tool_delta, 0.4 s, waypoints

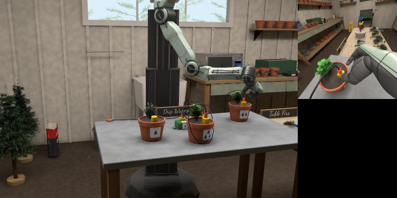R 643 355 1745, -18 76 62, 97 4 24, 21, tips 20 28 149, 20 84 150, 7 52 89, -13 48 80. Base. Camera 543, 0 21 98, 100 0 0

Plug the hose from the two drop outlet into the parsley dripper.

R511501530505499490491t500509498i501489498m500500498r500500498 B500500500
